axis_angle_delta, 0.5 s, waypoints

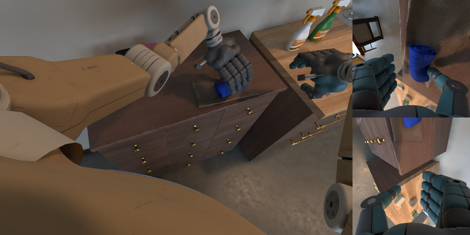R 717 -215 1094, 60 21 -77, 65 43 63, 57, tips 0 -43 181, 43 40 184, 14 40 184, -14 40 184, -43 40 184. L 649 38 1018, -4 -58 -81, 55 67 -50, 90, tips 0 59 180, 43 -56 184, 14 -56 184, -14 -56 184, -43 -56 184. Camera 82 27 1612, 44 21 -87, 43 -90 0

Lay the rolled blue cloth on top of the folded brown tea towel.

right position: 0.0 0.0 0.0; gripper: 5.7; thumb: 0.0 -0.1 0.0; index: 0.0 0.0 0.0; middle: 0.0 0.0 0.0; ring: 0.0 0.0 0.0; little: 0.0 0.0 0.0
left position: -0.4 0.6 7.2; rotation: 0.16 -0.03 0.99 0.6; gripper: 9.0; thumb: 0.0 0.1 0.0; index: 0.0 0.0 0.0; middle: 0.0 0.0 0.0; ring: 0.0 0.0 0.0; little: 0.0 0.0 0.0
